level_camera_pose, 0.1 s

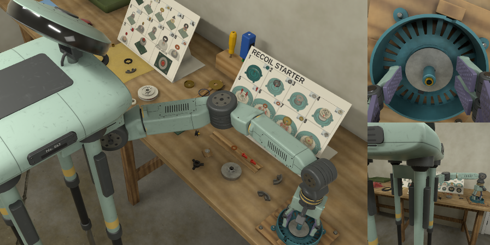R 353 1120 671, 0 100 0, -86 0 51, 68. Base. Camera 1163, 0 71 70, 100 0 0
R588780418500600500414500551068 B500500500

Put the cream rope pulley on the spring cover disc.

R588774418
